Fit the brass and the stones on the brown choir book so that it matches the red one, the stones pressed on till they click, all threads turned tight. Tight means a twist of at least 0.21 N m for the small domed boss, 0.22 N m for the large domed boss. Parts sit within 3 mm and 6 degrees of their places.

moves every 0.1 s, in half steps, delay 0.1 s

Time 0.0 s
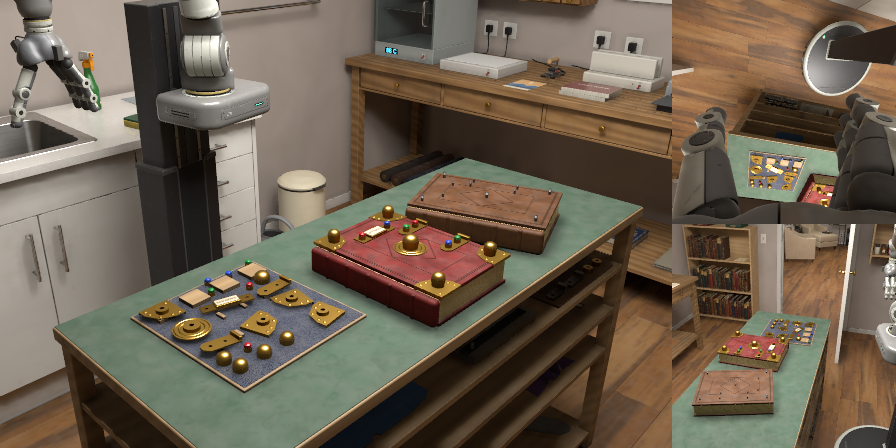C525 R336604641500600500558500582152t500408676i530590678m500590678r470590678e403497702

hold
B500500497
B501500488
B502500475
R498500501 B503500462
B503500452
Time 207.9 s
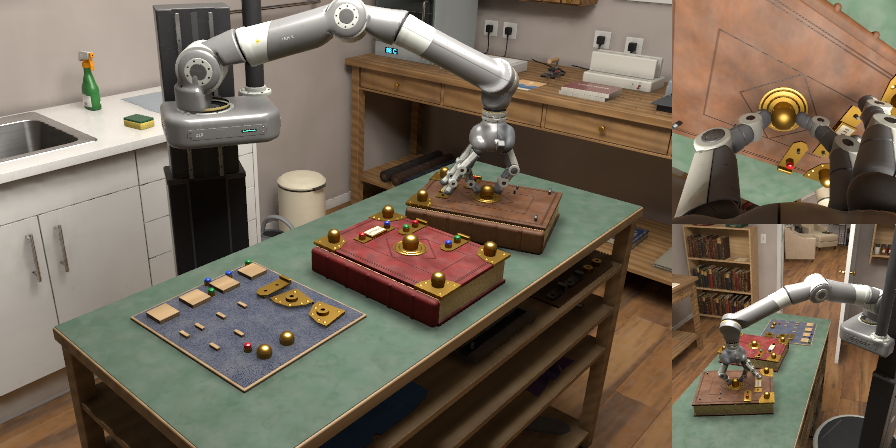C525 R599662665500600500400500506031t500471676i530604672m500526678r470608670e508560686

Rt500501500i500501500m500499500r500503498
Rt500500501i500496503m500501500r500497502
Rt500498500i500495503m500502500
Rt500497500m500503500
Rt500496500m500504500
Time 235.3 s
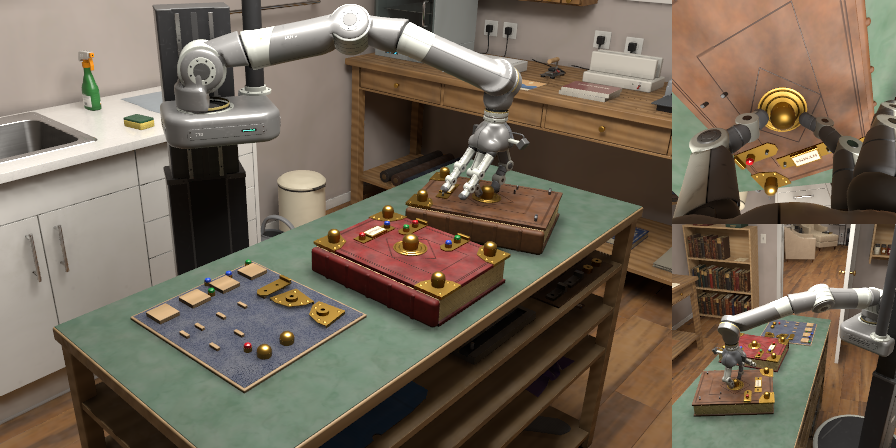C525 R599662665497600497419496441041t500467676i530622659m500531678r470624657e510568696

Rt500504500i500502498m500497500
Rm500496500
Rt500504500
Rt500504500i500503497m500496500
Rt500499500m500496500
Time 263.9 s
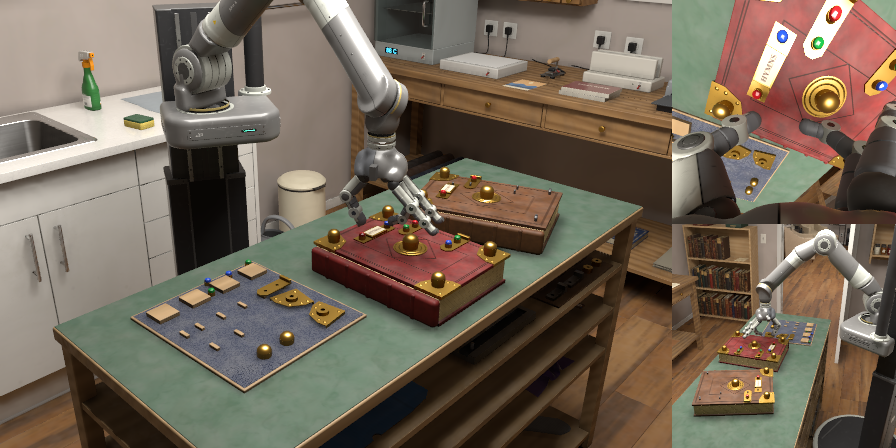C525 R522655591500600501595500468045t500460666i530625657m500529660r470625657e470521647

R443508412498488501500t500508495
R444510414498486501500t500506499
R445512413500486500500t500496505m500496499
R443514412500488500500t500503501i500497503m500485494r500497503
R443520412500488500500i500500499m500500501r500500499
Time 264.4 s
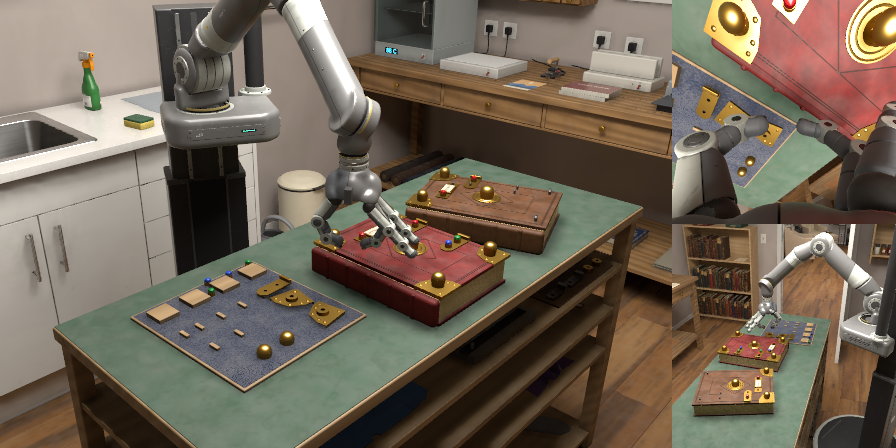C525 R507658567500600501598500481034t500467659i530625657m500524659r470625657e464527633

R447530417500488500500i500500499m500504502r500500499
R453542428498490501500i500502498m500508503r500502498
R463554443497492499500
R476556464497494499500
R488548483
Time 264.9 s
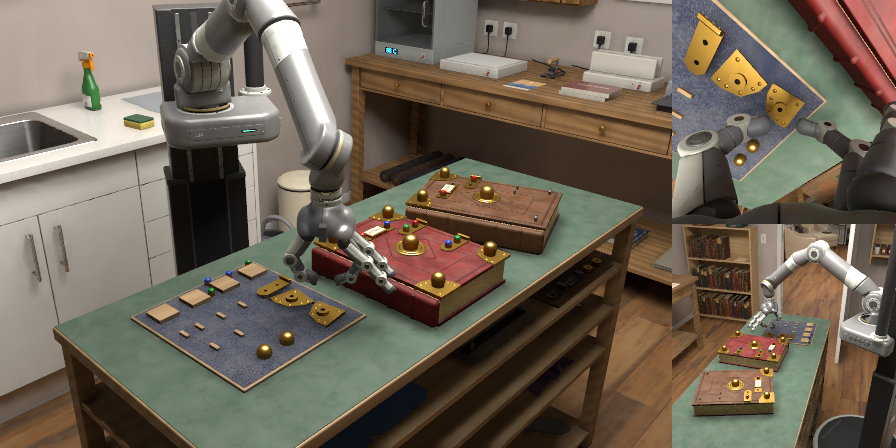C525 R494669548500600501600500490030t500472658i530625656m500526660r470625656e458538618

R498532494
hold
hold
R500498500500500500500
hold
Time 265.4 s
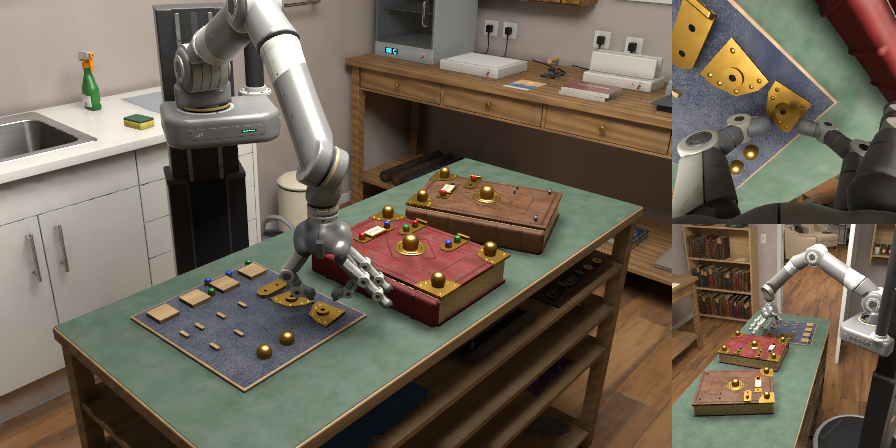C525 R493675546500600500600500491030t500472658i530625657m500526660r470625657e458543615

hold
R501514502
R503526501
R503530501
R500526500
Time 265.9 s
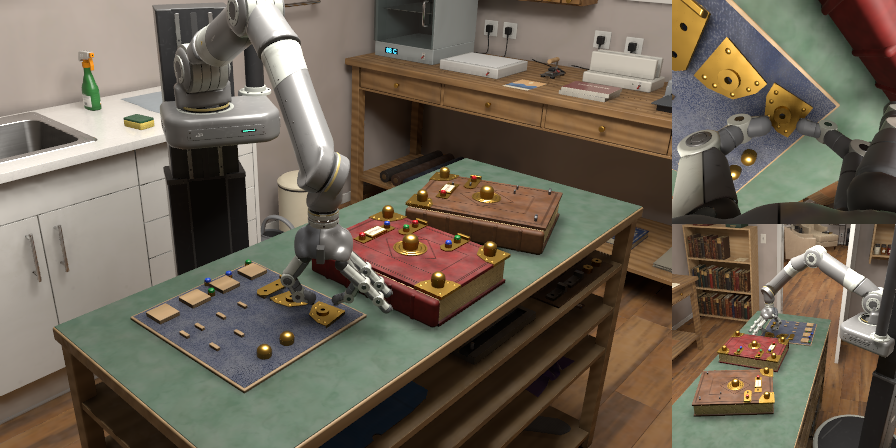C525 R493678546500600500600500491030t500472658i530625657m500526660r470625657e459545614

R498518501
R500510500
R500504500
hold
hold
hold
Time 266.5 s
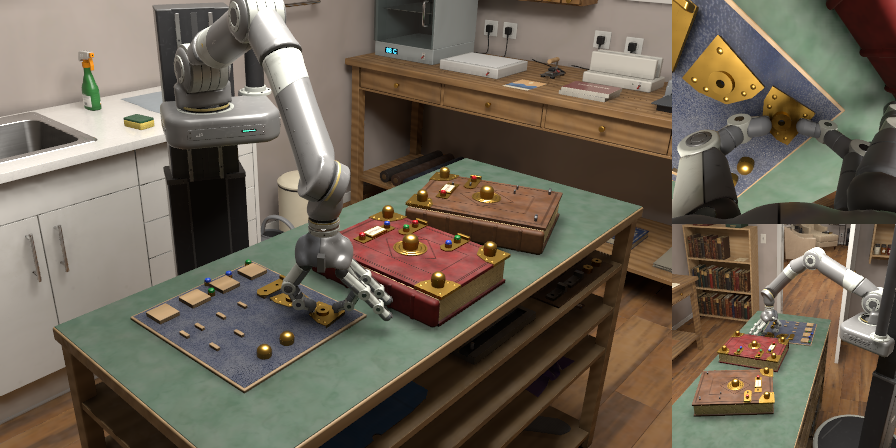C525 R493682547500600500600500491030t500472658i530625657m500526660r470625657e459548613

Rt500506500m500495500
hold
R500500500t500506500m500495500
Rt500500499m500495500
Rt500498500m500495500
Rt500497500m500495500
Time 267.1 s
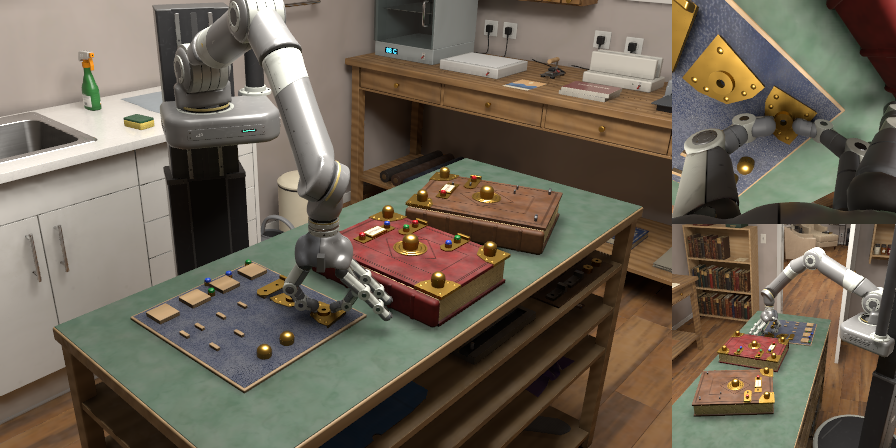C525 R493682547500600500600500491019t500477658i530625657m500520660r470625657e459548613

Rt500499500m500499500
Rt500503499i500498502m500497498r500498502
Rt500505498i500494505m500495497r500494505
Rt500505498i500493506m500494497r500493506
Rt500505498i500493506m500493497r500493506
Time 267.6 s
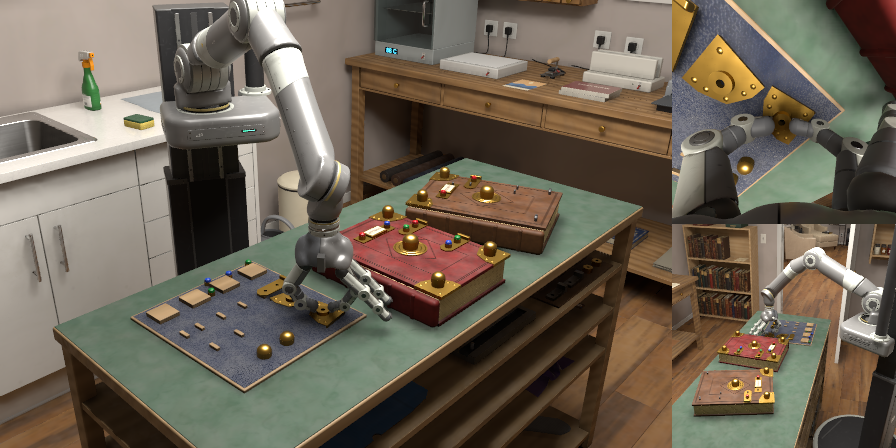C525 R493682547500600500600500491017t500476658i530623658m500517660r470623658e459548613

Rt500506498i500492506m500492497r500492506
R500496500m500492496
R500490500t500507497m500490495
R500480500t500508497i500495503m500489495r500495503
R500468500t500508496i500494504m500488494r500494504
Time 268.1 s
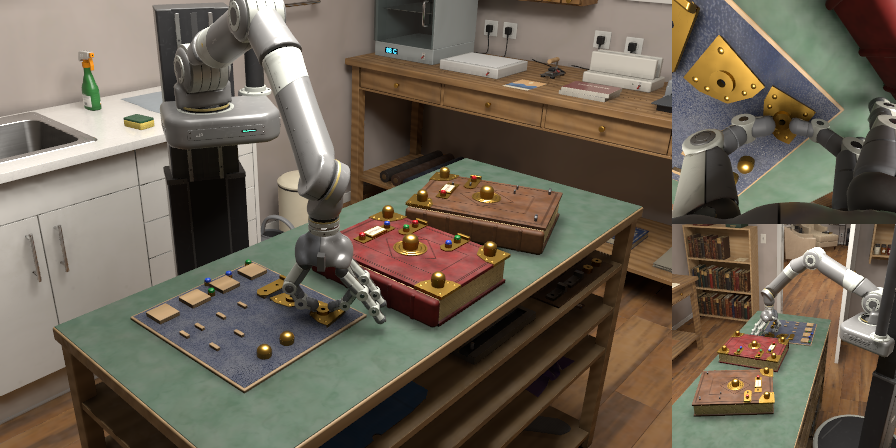C525 R493681547500600500600500491017t500477658i530613666m500517660r470613666e459547613

R500450500
R500432500t500509496i500495503m500486493r500495503
R500416500t500509495i500495502m500486492r500496502
R498404501t500510495i500495502m500485492r500496502
R498406501t500510494i500496502m500484491r500496502e492454531
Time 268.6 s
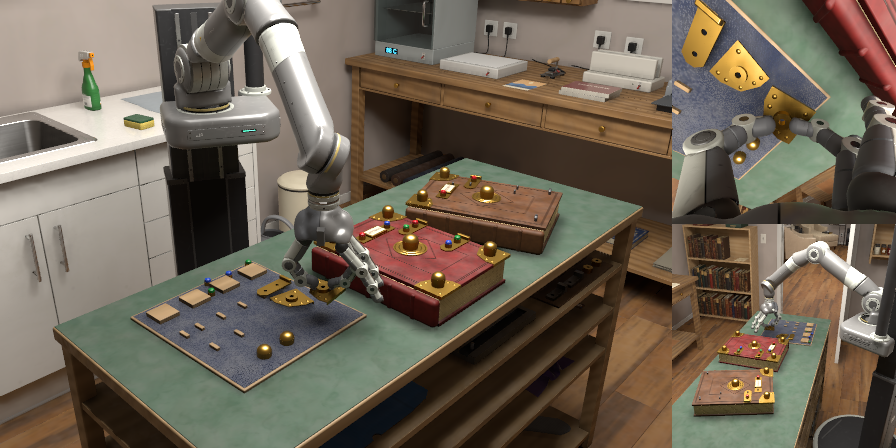C525 R493666546500600500600500491016t500477659i530605671m500517661r470605671e457538618

R500420500t500511494i500497502r500496502
R502440499i500497502m500483491r500496502
R500462500t500512493i500496502m500482490r500496502
R500480500i500496502r500496502
R500492500
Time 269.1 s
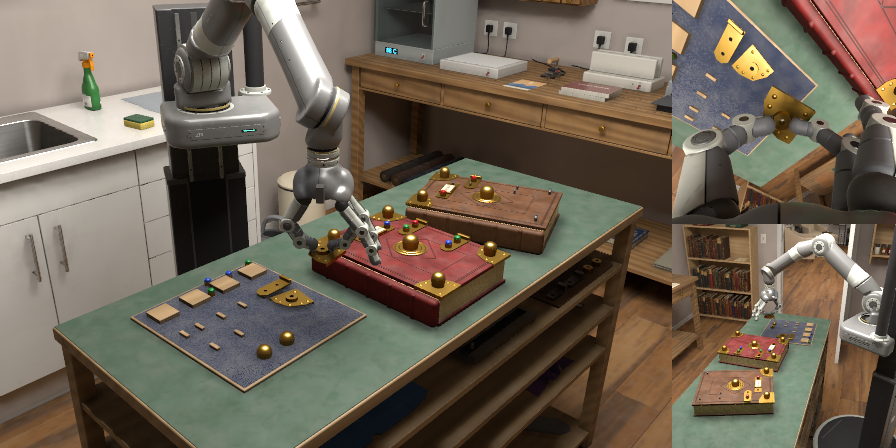C525 R493646547500600500600500491016t500477659i530599674m500517661r470600674e455529624

Ri500497501r500497502
hold
hold
B498500497
B491500487
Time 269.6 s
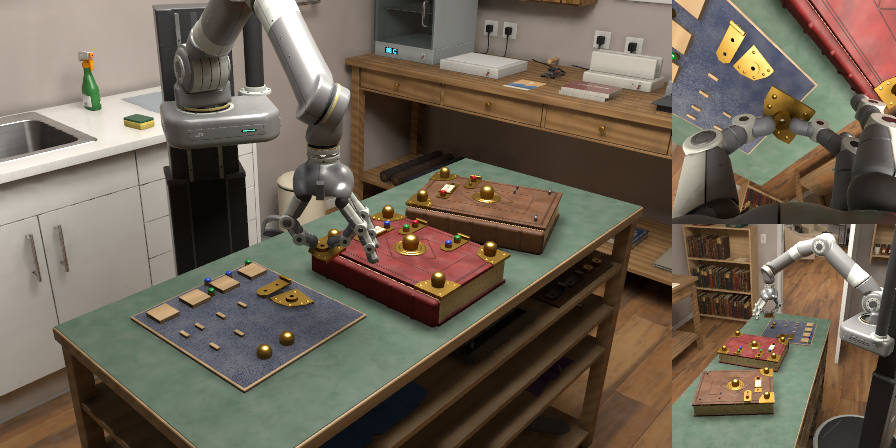C525 R493646547500600500600500491016t500477659i530595676m500517661r470596676e455529624

B481500473
R494496502 B471501458
R494496502 B464502446
B457503437
R498500501 B453503432
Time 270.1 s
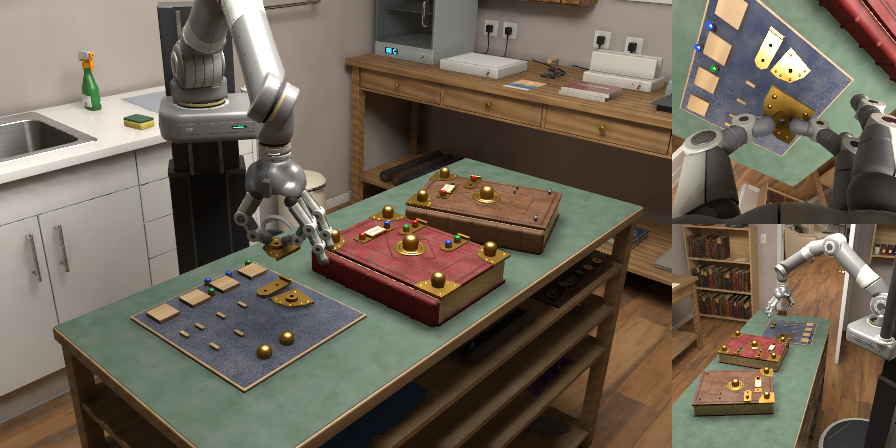C525 R466646550500600500597500477016t500477659i530595676m500517661r470596676e442529631

R499498503499500498500 B450503429
B449503428
B450503429
B454503434
B460503442
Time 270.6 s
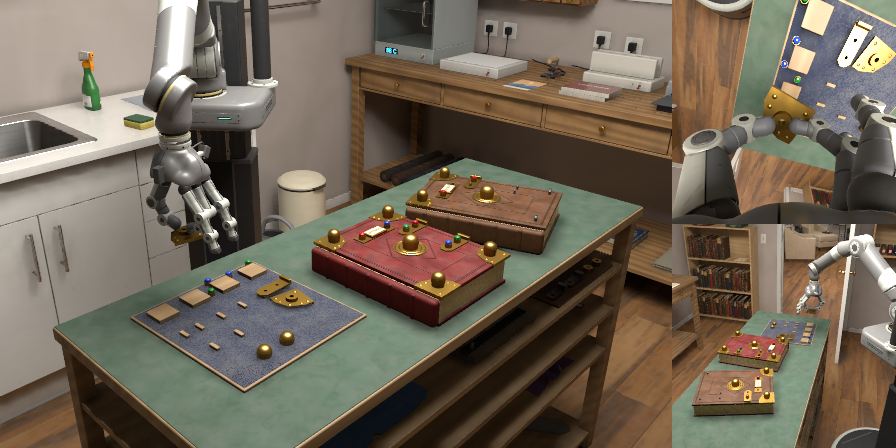C525 R418646568501600500587499451016t500477659i530595676m500517661r470596676e416529652

B466502453
B474501466
R506500498 B484501479
hold
R503502497 B499501502
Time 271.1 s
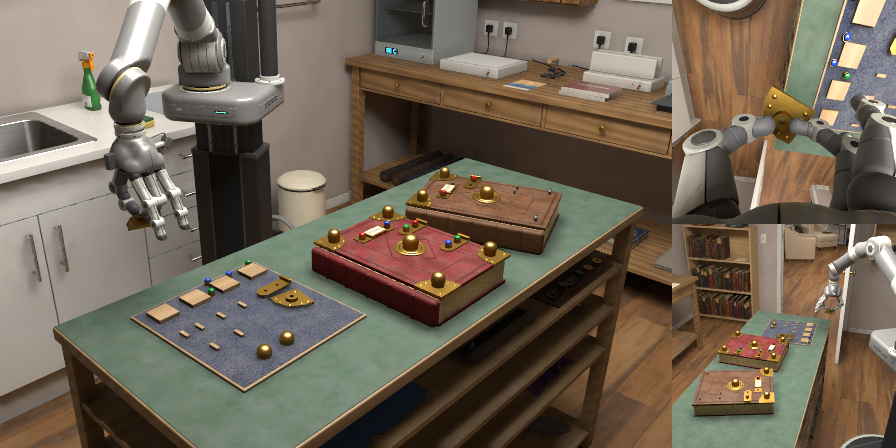C525 R397645582501600500580499440016t500477659i530595676m500517661r470596676e404529668

B501501509
R501498502501500502500 B500501517
B500501524
R502500499 B500501531
B500501537
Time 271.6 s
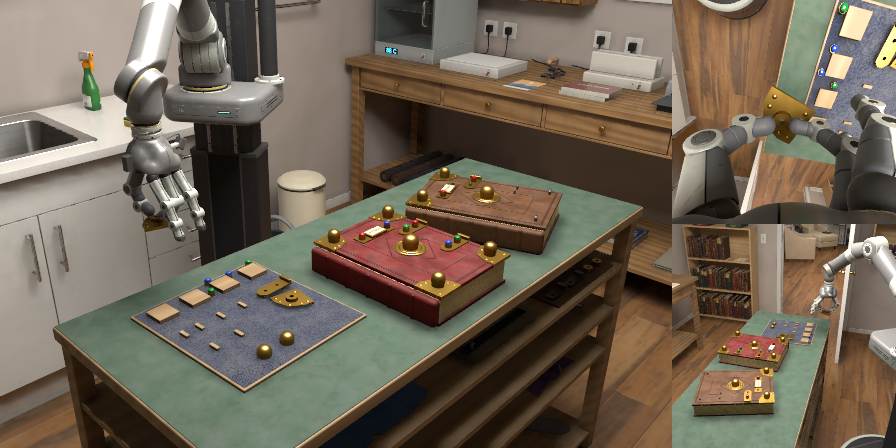C525 R407646581500600500583500444016t500477659i530595676m500517661r470596676e409529668

R503498501 B500501544
B500501550
B500501555
B500501560
R501500502 B500501565
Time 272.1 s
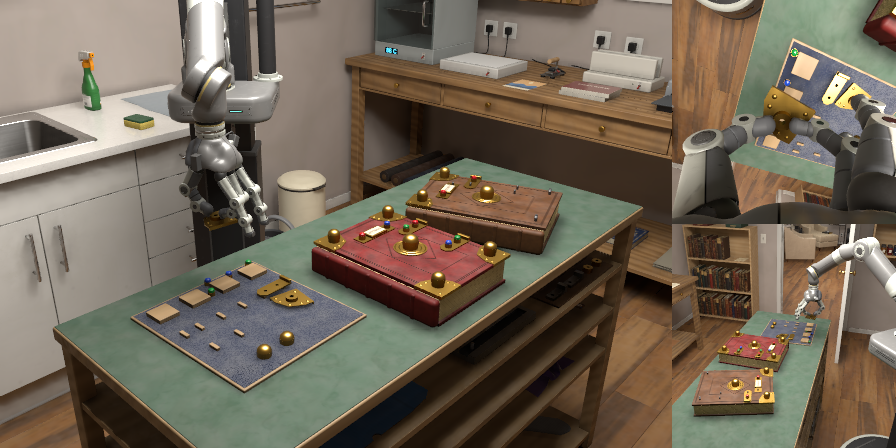C525 R440646584500600500592500461016t500477659i530595676m500517661r470596676e425529669

R503500501 B499501569
B499501573
B500501577
B500501579
B499501580
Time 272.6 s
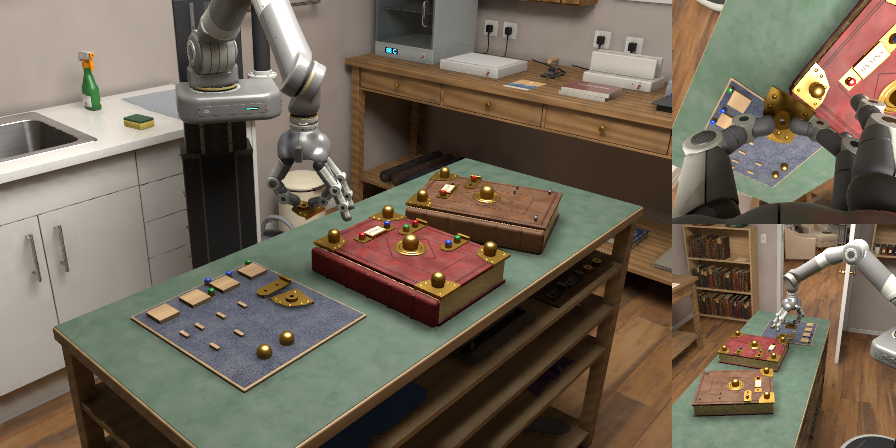C525 R488646599500600500599500488016t500477659i530595676m500517661r470596676e449529676

B499501582
R501498502499498498500 B499501583
B499501583
R497498499500500500500 B499501583
B500501582
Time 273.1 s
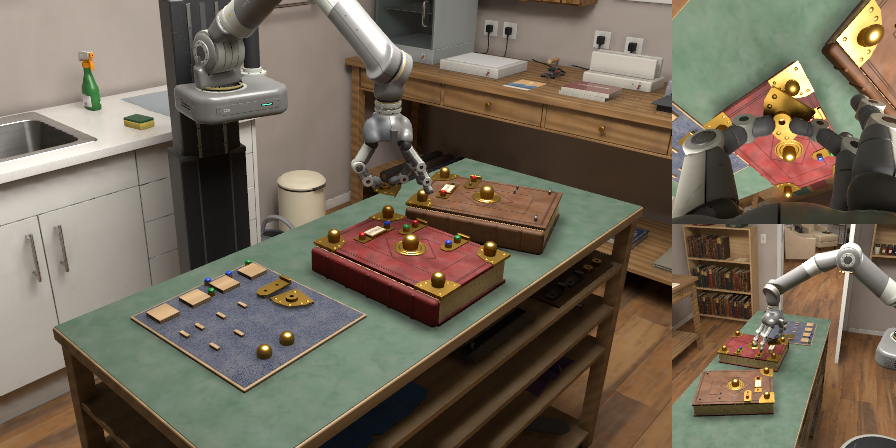C525 R534646631500600500598499520016t500477659i530595676m500517661r470596676e472529692

B500501580
B499501578
B498501575
B499501572
B499501569
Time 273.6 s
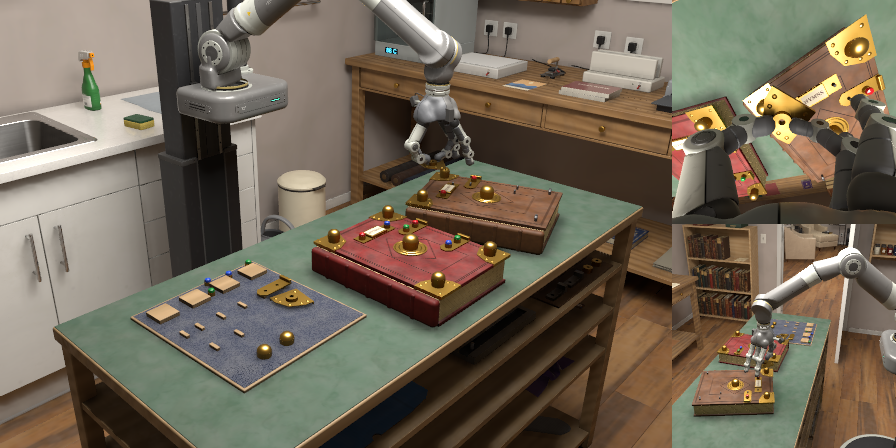C525 R565646673500600500588500548016t500477659i530595676m500517661r470596676e489529713

B499501564
B499501559
B499501554
R499500498 B499501548
B499501542
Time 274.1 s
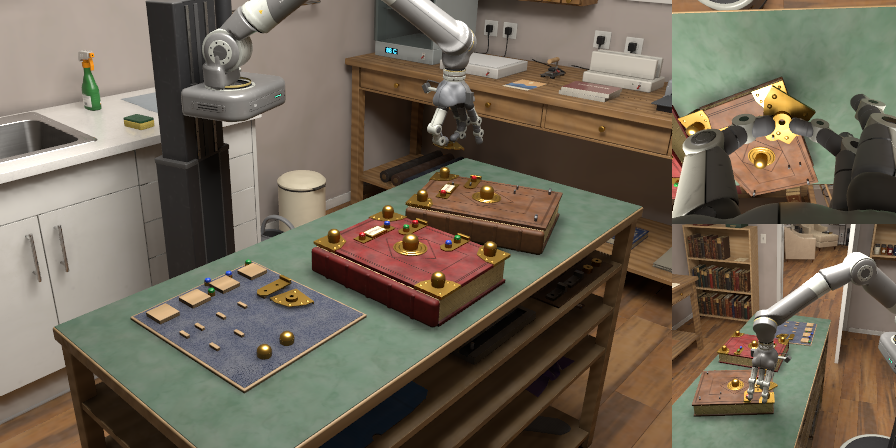C525 R581646711500600500575500567016t500477659i530595676m500517661r470596676e497529734

B499501536
R499498498 B500501529
B500502523
B499502515
R499500496 B499502508
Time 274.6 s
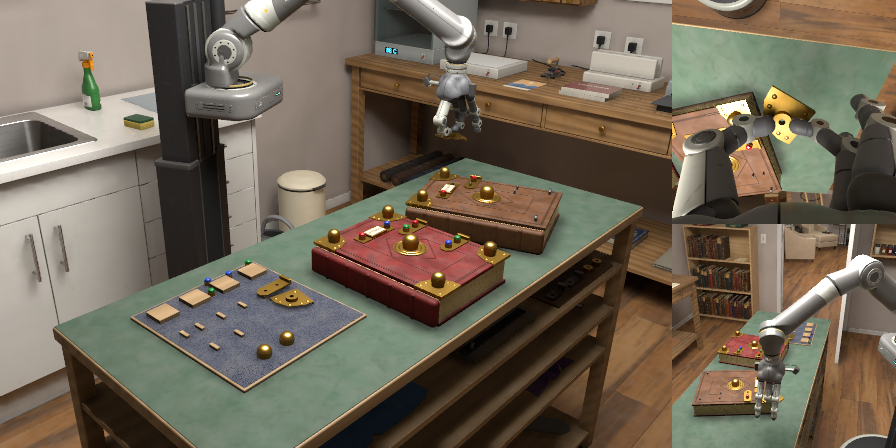C525 R585646731500600500566500575016t500477659i530595676m500517661r470596676e500529745

B503502501
B513501491
B527501476
R503502497 B541500460
R503502490501502502500 B552498448
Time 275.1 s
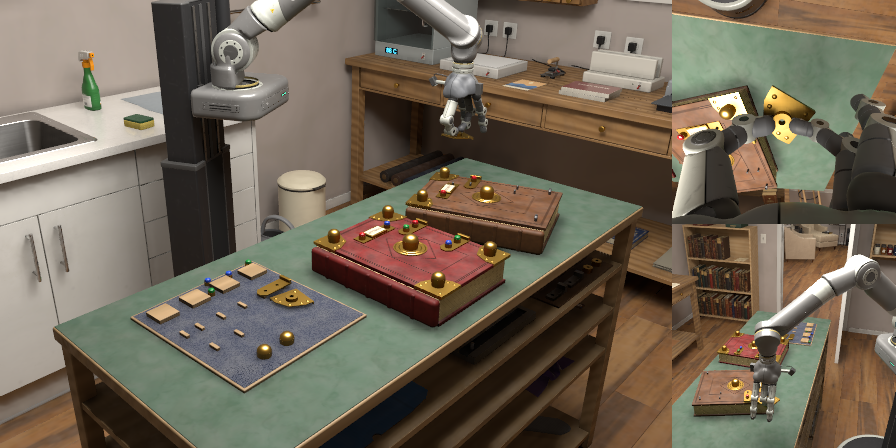C525 R592645727501600500567500575016t500477659i530595676m500517661r470596676e505529744

B557497444
B558497447
B553497452
B545497458
B533498468
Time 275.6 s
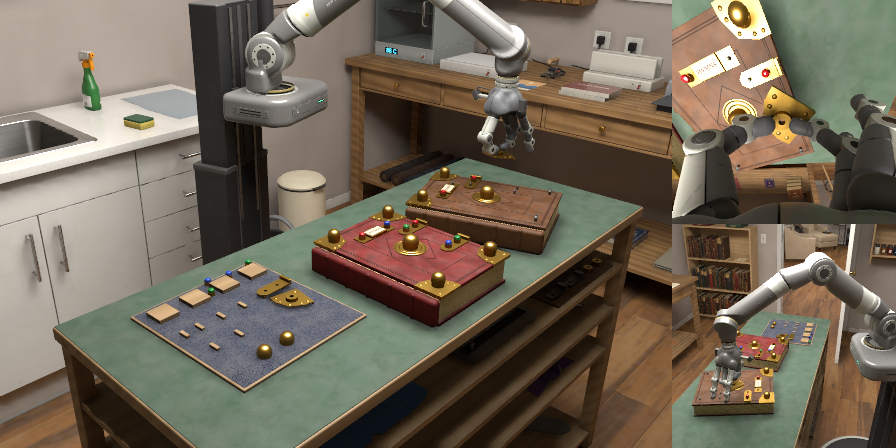C525 R612646685499600500579500562016t500477659i530595676m500517661r470596676e529529717

B518498481
hold
R496494506
R499496504
hold
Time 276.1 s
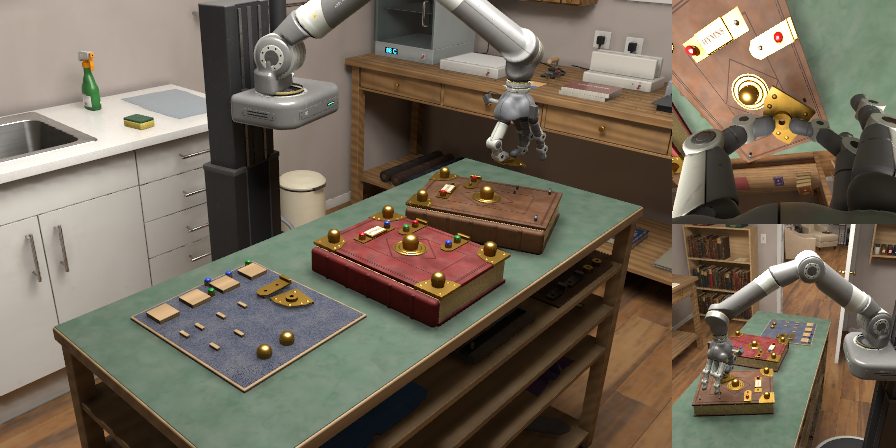C525 R614645674500600501582500558016t500477659i530595676m500517661r470596676e535529707

hold
hold
hold
R500500500
hold
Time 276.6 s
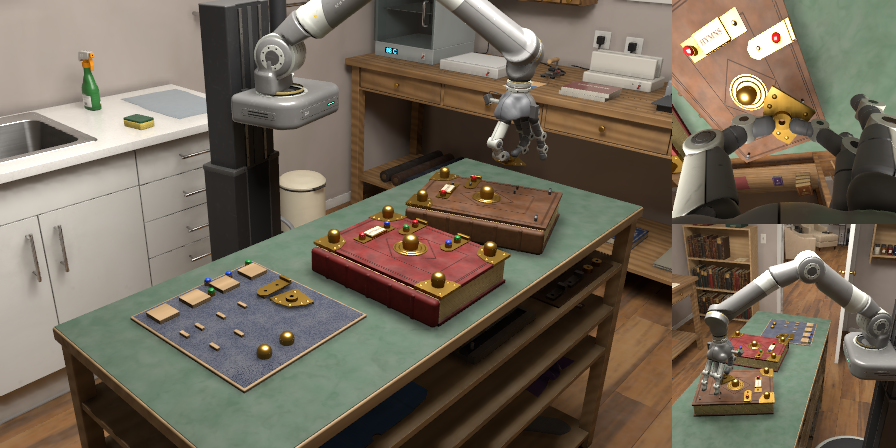C525 R615646675500600500581500558016t500477659i530595676m500517661r470596676e535529708

hold
R510492499500506500500 B500500500
R524490496500514500500
R537500495500522500500
R547514494500528500500
R554524491498532501500
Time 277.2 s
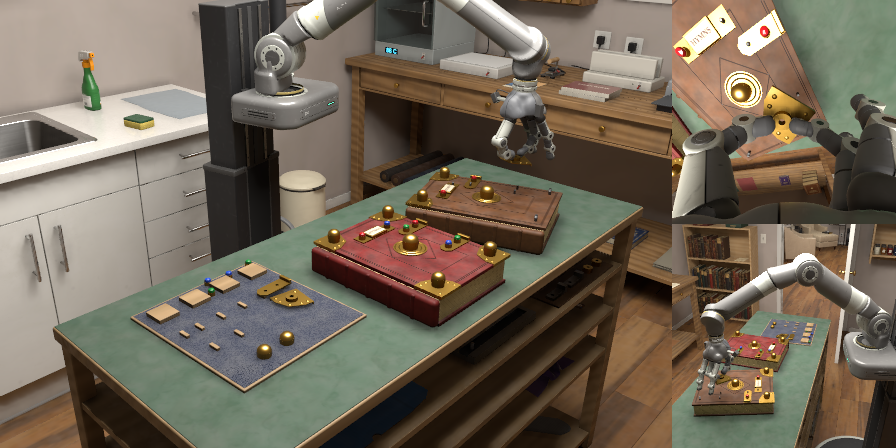C525 R620645674500600500587500550016t500477659i530595676m500517661r470596676e538532708

R557530492498534501500
R557532494500534500500
R557532492499534498500
R552534492499530498500
R544534493499526498500
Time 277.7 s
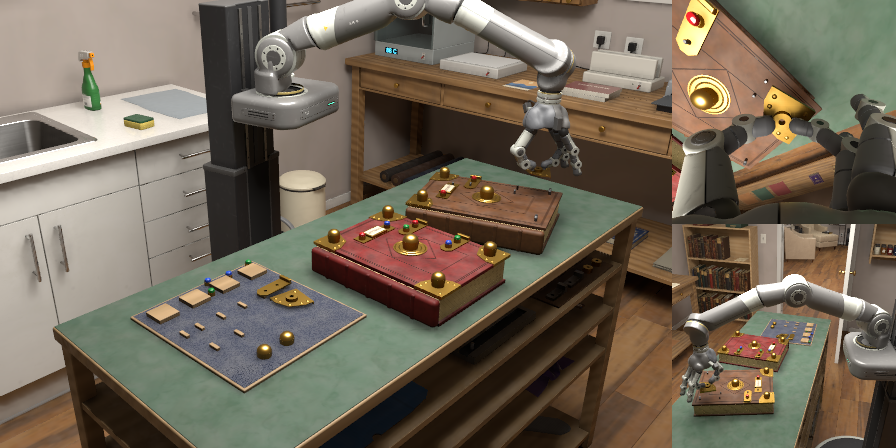C525 R635653672499600500598501520016t500477659i530595676m500517661r470596676e549552707

R534532494499520498500
R522526496500512500500
R510516499500506500500
hold
hold
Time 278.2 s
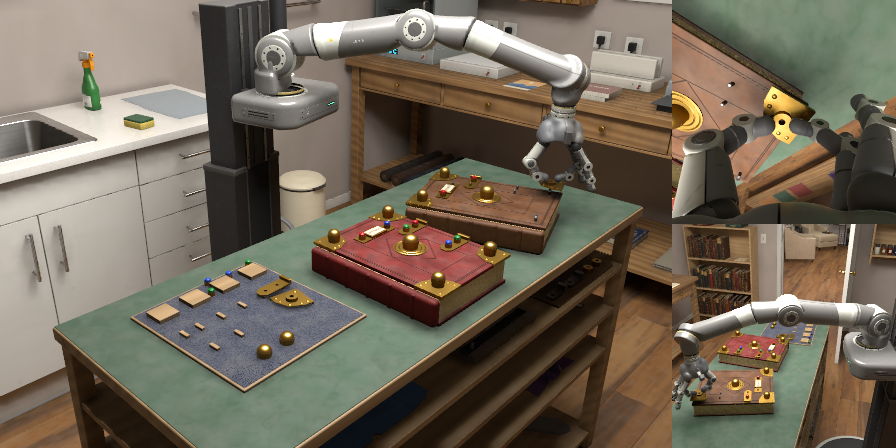C525 R643661671498600500600502503016t500477659i530595676m500517661r470596676e554570705

hold
R499504498499498498500
R499508498
R499510498
R499512498
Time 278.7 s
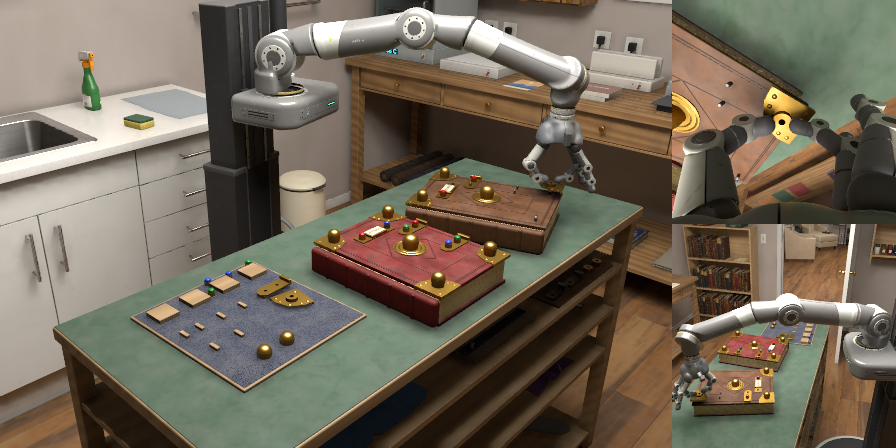C525 R643662671499600500600501504016t500477659i530595676m500517661r470596676e554569705

R499516498
R500516500
R500516500
R500512500
R500508500
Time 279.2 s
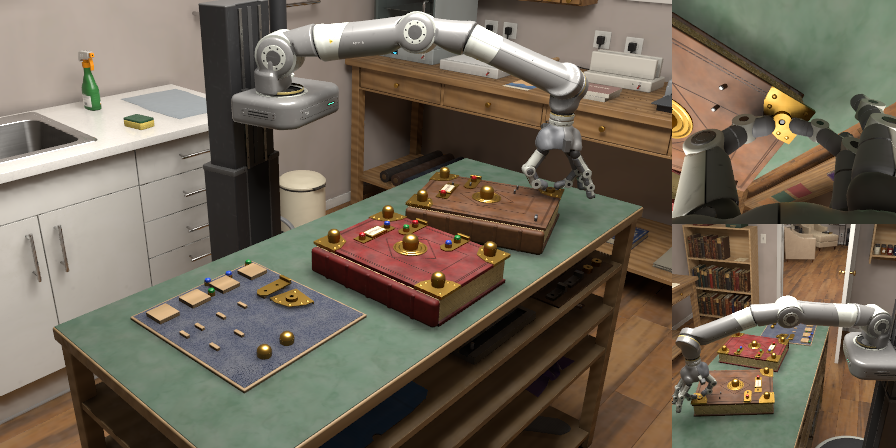C525 R643666670499600500600501504016t500477659i530595676m500517661r470596676e554571705

hold
R500500500
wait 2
Rt500507497m500491496
Rt500501500m500499500
Rt500498500m500501500
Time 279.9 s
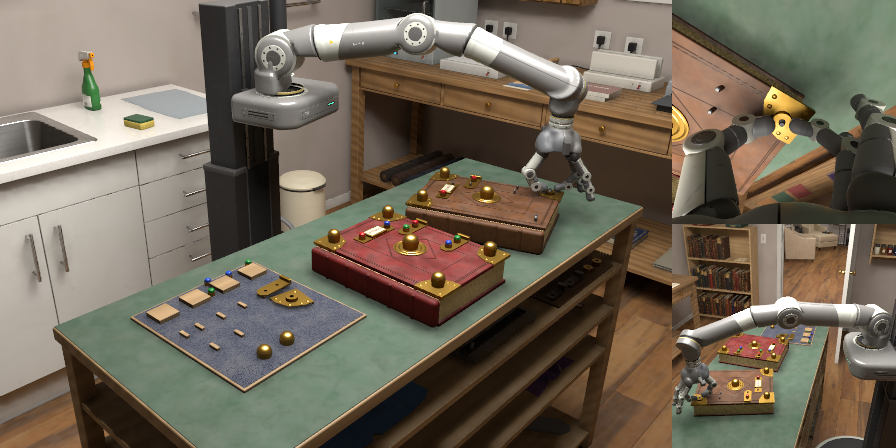C525 R643667670499600500600501504016t500477659i530595676m500517661r470596676e555572705

Rt500497500m500503500
Rt500495500m500505500
Rt500494499i500512494m500509499r500512494
Rt500496499i500520489r500517490
Rt500499499r500520487
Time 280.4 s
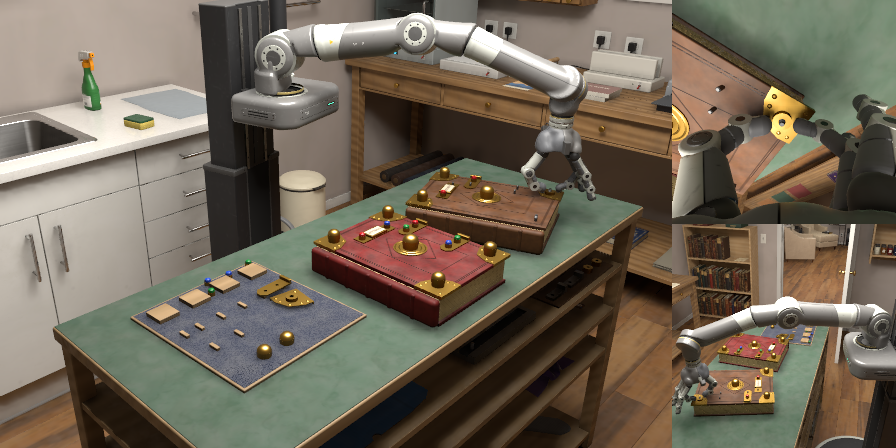C525 R643667670499600500600501504028t500472659i530601673m500523660r470602673e555572705

Ri500514490r500517488
Ri500511491r500512490
R497488499i500509493r500507494
R497466497500502500500r500503497
R481446488500508500500i500503498r500503497
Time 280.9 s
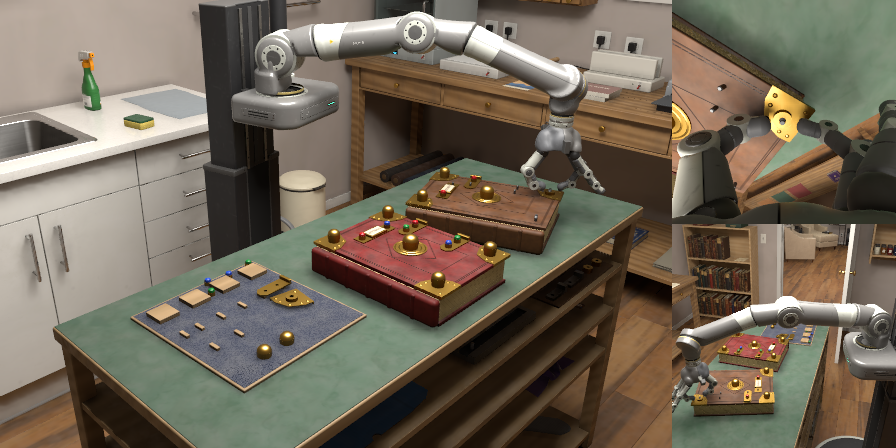C525 R643665670499600500600501504031t500472658i530623658m500526660r470620661e554571705

R453444470500516500500r500503497
R430452453500522500500r500503497
R416470443500528500500r500503497
R411488441502532499500r500503497
R408498440500532500500r500506494
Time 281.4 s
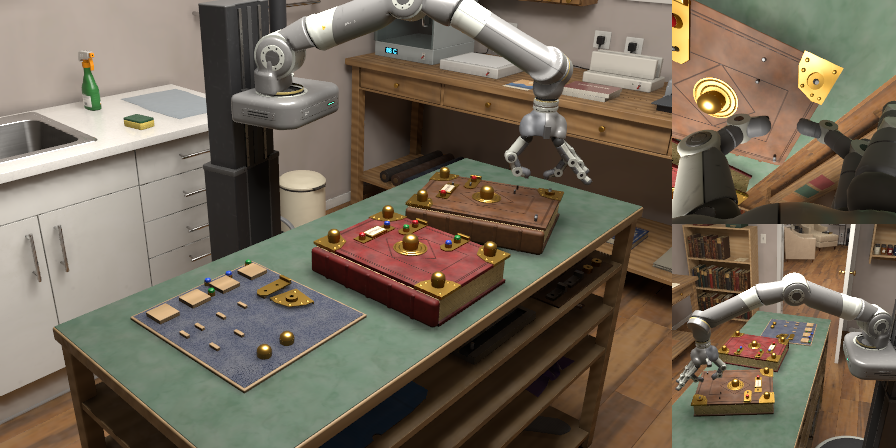C525 R627654659500600500599500484031t500472658i530624657m500526660r470618663e547550704

R407502438500532500500
R407504438500532500500e468458488
R407504438500532500500
R408504440500532500500
R407504438498532501500
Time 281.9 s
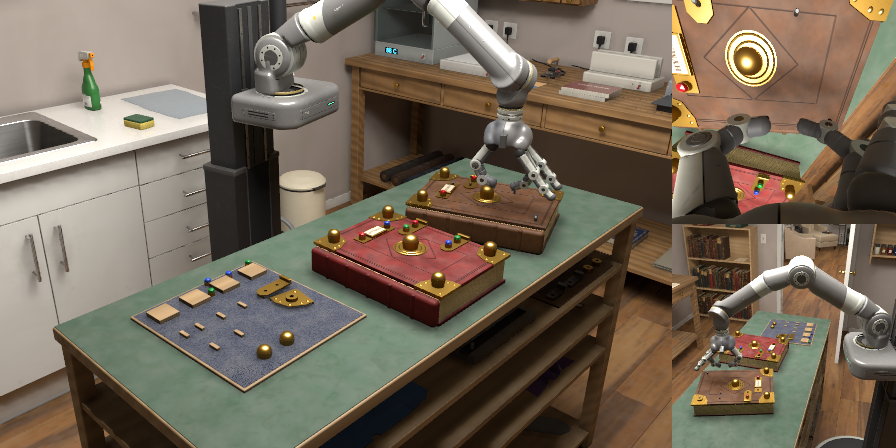C525 R601655642502600500589498455031t500472658i530624657m500526660r470619662e537536699

R407504438498532501500
R408504440500532500500
R410504439499532498500
R408504440499532498500
R407502438498530501500
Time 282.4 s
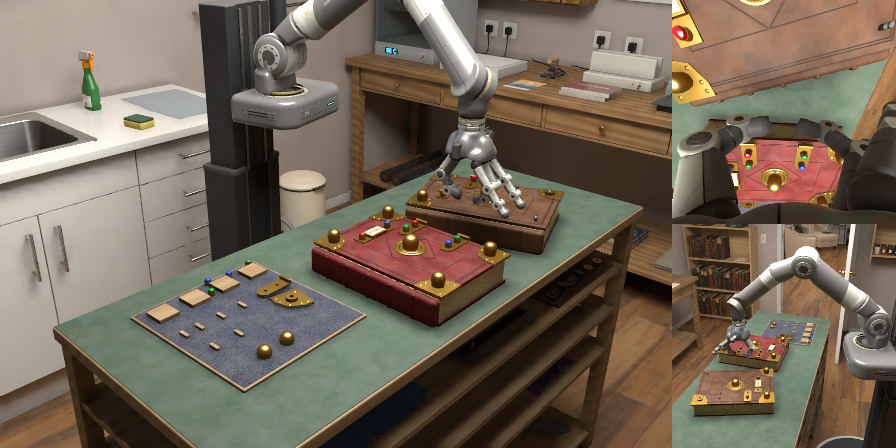C525 R576656626503600498571497430031t500472658i530624657m500526660r470619662e528529693

R407504438498530501500
R410504439500532500500
R410504439500532500500
R408504440498532501500
R408504440498532501500e482506473
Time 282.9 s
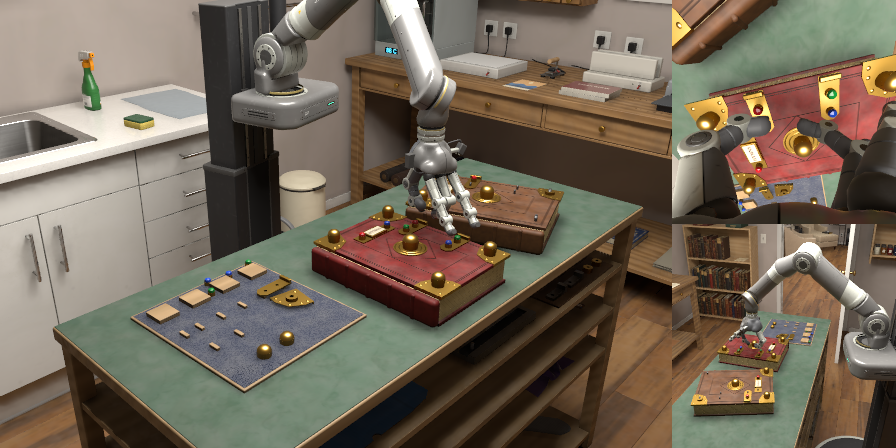C525 R550657609502600497547496412031t500472658i530624657m500526660r470619662e521527684

R410504439497532499500
R407504438498532501500
R407504438498532501500
R410504439498530501500
R411504441497530499500
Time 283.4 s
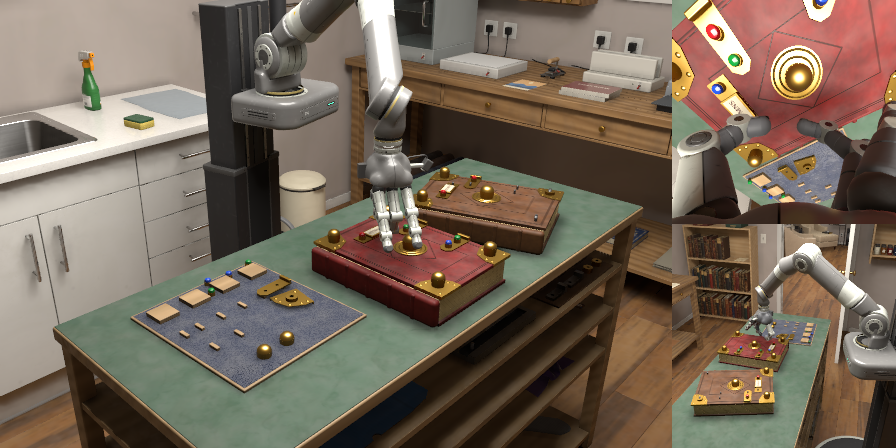C525 R525658592501600495518495402031t500472658i530624657m500526660r470619662e514530675

R408504440497532499500
R407504438498532501500
R407504438498532501500
R408506440498532501500
R411512441498532501500
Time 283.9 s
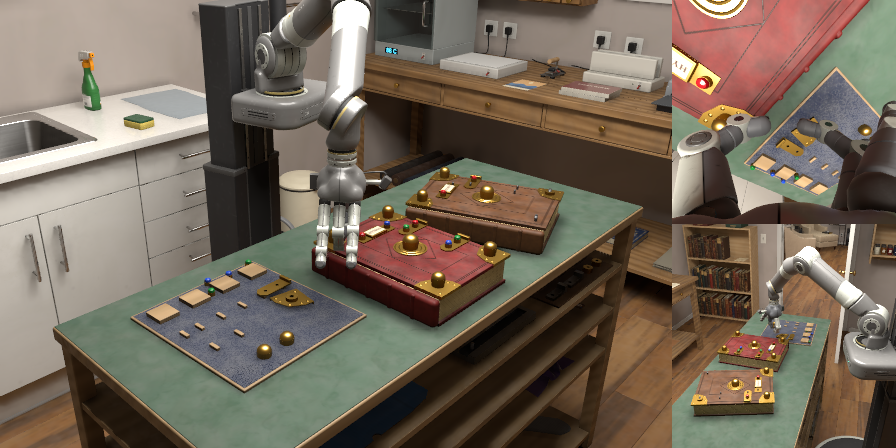C525 R499659575499600494487494401031t500472658i530624657m500526660r470619662e506536663

R411520441498532501500
R419532446498528501500
R433548454498522501500e474556458
R455554469497516499500e486554467
R478548485e493538481
